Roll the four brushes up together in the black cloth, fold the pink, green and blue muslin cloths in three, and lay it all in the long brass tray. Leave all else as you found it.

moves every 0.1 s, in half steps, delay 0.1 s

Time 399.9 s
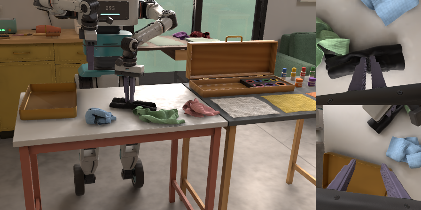C520 R425597647492597525525526407065e371531677 L469641654500600500406500533008e512553712

L500500500
hold
L500500500500500500508
hold
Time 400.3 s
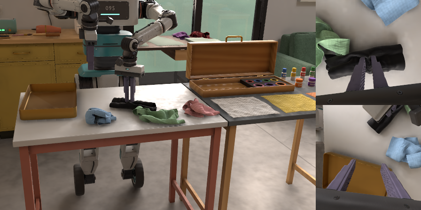C520 R425597647492597525525526407065e371531677 L469641654500600500406500533024e512553712

L500498500
L501492502
L501484502
L501474502e507480502
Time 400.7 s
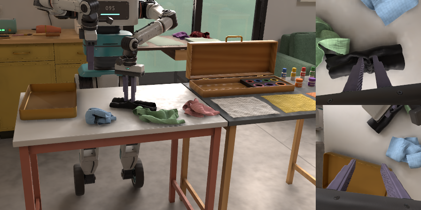C520 R425597647492597525525526407065e371531677 L469639655500600500406500533024e513552712

L501466502500500500503e507472502
L501466504
L501470504500502500506
L505478503500514500500
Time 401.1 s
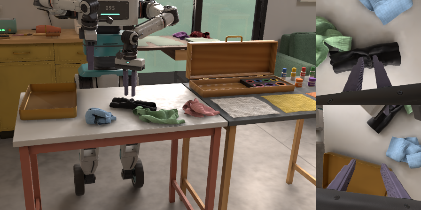C520 R425597647492597525525526407065e371531677 L470631656500600500406500535030e515547713

L511484501500528500504
L518486499500532500500
L524486498500534500504
L529488499500534500500
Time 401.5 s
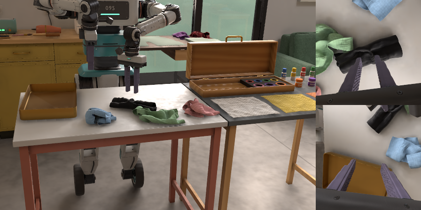C520 R425597647492597525525526407065e371531677 L473628655500600500416500554038e518546714

L535490499500532500504
L537490498500532500500
L541490497502534499504
L541492497502534499500
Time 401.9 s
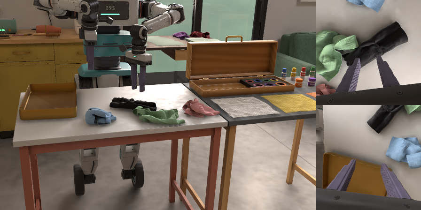C520 R425597647492597525525526407065e371531677 L481626655500600500433500574046e523545716

L541496497500532500504e520490511
L539498498500532500500e520492513
L536496497500532500505
L534498497500532500500
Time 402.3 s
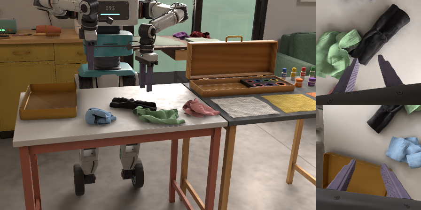C520 R425597647492597525525526407065e371531677 L491625654500600500456500590055e527544718

L532500496500532500505
L531502494500532500500
L533502493500532500505
L534504495500532500500
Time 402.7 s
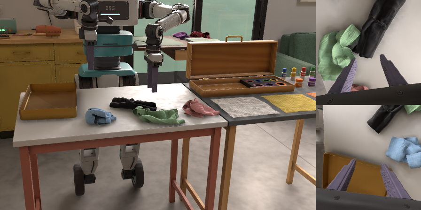C520 R425597647492597525525526407065e371531677 L497625653500600500476500597065e529546720

L534504495500532500505
L533506493500532500500
L533506491499530498505
L535506491499530498500
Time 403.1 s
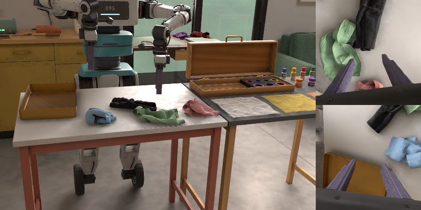C520 R425597647492597525525526407065e371531677 L506627651500600500503500600075e531547721

L535508493500532500505e504502501
L533512493500532500500e502502501
L531510492500530500500
L519506495500518500500
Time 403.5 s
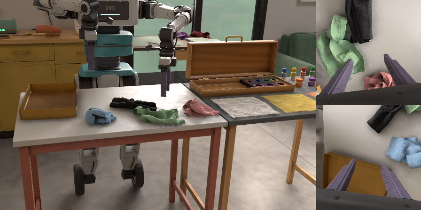C520 R425597647492597525525526407065e371531677 L512629650500600500524500597080e531548721

hold
hold
hold
R514516538496508501500 L492502502500502500500
R528532573492518500503 L483504505500504500496
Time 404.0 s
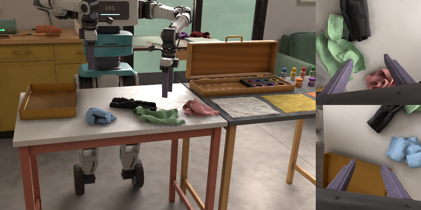C520 R426597648492597524524525406065e370531677 L513629650500600500527500596080e531549721

R530536581490520501500 L477504506
R530534573490520501504 L474504505500502500494
R530536565490522501500 L472506505500504500500
R529538554489522499500 L470506506500504500500
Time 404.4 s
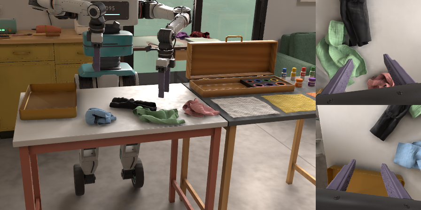C520 R433605665495598517509517402069e365530677 L508630651500600500529500596074e531549721

R529536540489520499500 L471504508500504500500
R528536528492520500500 L473504507500504500496
R527536518494520500500 L477504506
R527538509494518500500 L480504503500504500500
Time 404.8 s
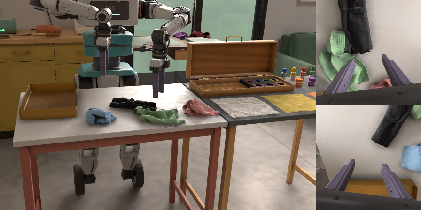C520 R439613673497599510493510401069e369531677 L501631653500600500532500595070e530549720

R526536505493518498500e527502499
R525536502493518498500e525502500
R526534497493518498500e522512498 L501500502
R525536491493518498500
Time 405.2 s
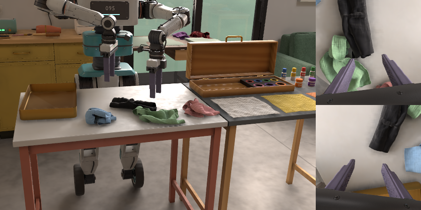C520 R445621674499600505480505402069e375533676 L499631653501600500533500594070e529549720

R523536484493518498500
R521534478494516500500
R512522484496510499500
hold
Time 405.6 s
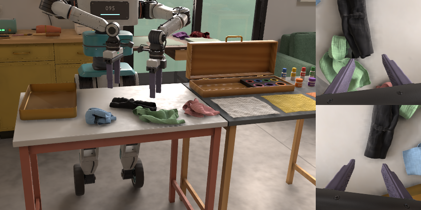C520 R450629670499600501467501405069e379536676 L499631653500600500533500594070e529549720

hold
hold
R503512497500500500497 L498510499500500500494
R505526495500500500492 L494518500500500500487
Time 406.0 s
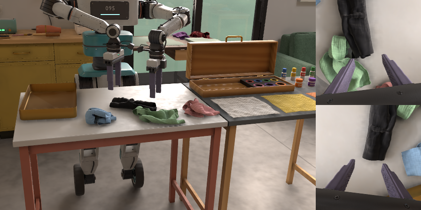C520 R450630670500600500467500406069e380537676 L499632653500600500533500594070e529550720

R505532495 L492524502
R503530497500500500487 L494524502500500500489
R502530499 L496524501e495506497
R501530498 L498524501
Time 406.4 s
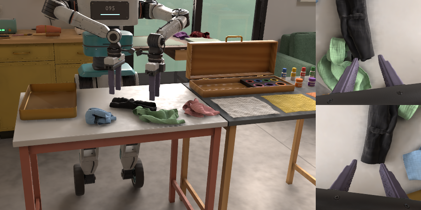C520 R451636669500600500467500406056e382541676 L498637653500600500533500594051e528552719

R501530498 L498526501
R500532500 L498528501
R500532500 L500530500
R500530500 L500530500
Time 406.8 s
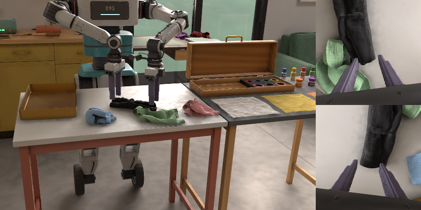C520 R451644669500600500467500406056e383545676 L498643653500600500533500594051e527555719

R500526500 L500528500
R500520500 L500522500
R500518500 L500516500
R500518500 L500514500
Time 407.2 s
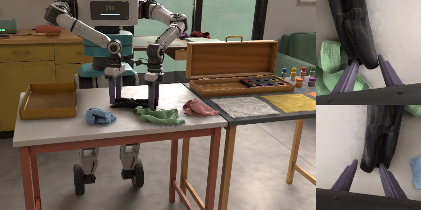C520 R451648669500600500467500406056e384548676 L498648653500600500533500594051e526558719

R500512500 L502510499
R500504500 L500504500
L500502500
hold
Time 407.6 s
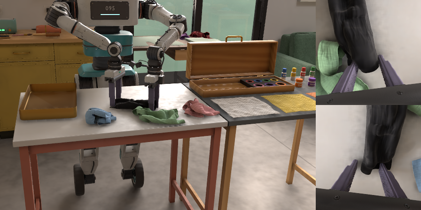C520 R451649669500600500467500406056e384549676 L498650653500600500533500594051e526559719

hold
R500502500500500500491 L500502500500500500490
hold
hold
hold
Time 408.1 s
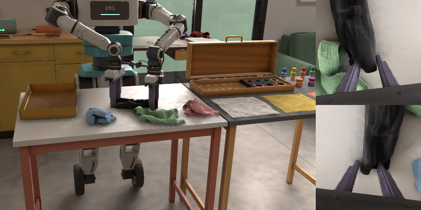C520 R451650669500600500467500406047e384549676 L498650653500600500533500594041e526559719

R498502501502500499491 L501502502500500500491
hold
hold
hold
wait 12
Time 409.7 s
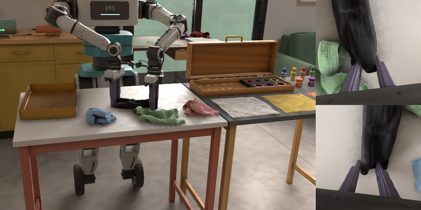C520 R451650669501600500467500406038e384549676 L498650653500600499533500594032e526559719

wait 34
R501502502501500502490 L502502499502500499492
hold
L500502500
hold
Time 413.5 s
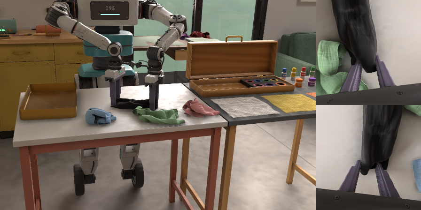C520 R451650669500600500467500406028e384549676 L498650653501600500533500594024e526559719

hold
hold
R498502501500500500490 L500502500501500502492
hold
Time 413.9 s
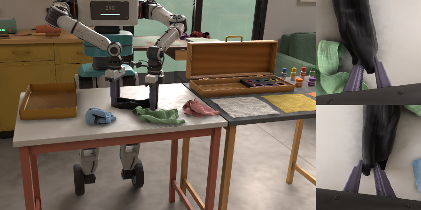C520 R451649669500600500467500406019e384548676 L498650653500600500533500594016e526559719

R500504500 L498502501500500500500
hold
R500504500502500499490 L500502500500500500492
hold
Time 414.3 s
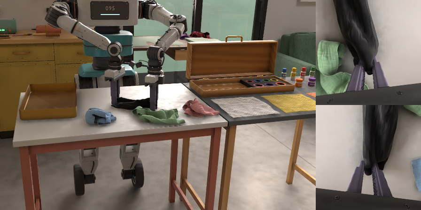C520 R451649669500600500467500406016e384549676 L498650653500600500533500594007e526559719

hold
hold
R501504502500500500492 L499502498500500500495
hold
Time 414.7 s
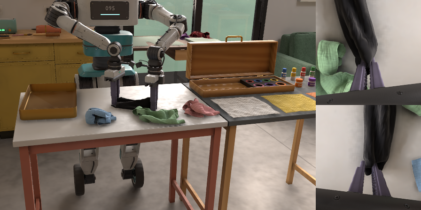C520 R451649669500600499467499406014e384548676 L498649653500600500533500594003e526559719

R501504502502500501493
R501506502502500501493 L498502501
R501506502502500499495
R501506502502500499495
